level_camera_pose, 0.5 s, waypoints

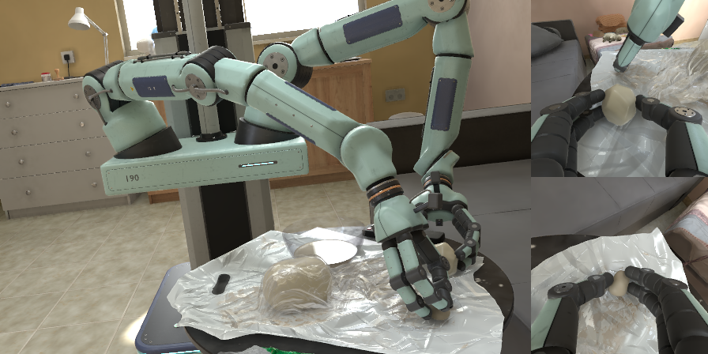R 229 422 761, 28 82 -50, -65 -22 -72, 19, tips 0 -21 176, 15 17 177, -15 24 179. L 287 418 917, -26 42 -87, -96 0 28, 45, tips 0 35 176, 15 -33 178, -15 -33 178. Camera 950, -3 24 97, 99 12 0
R557605440528582450435478428019t500500500i500500500m500500500 L572604479474542413404500528045t500500500i500500500m500500500

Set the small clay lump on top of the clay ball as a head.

R557602441528582450435477427000t500506499i500499500m500491498 L572604479474542413404500528030t500493499i500505499m500506499
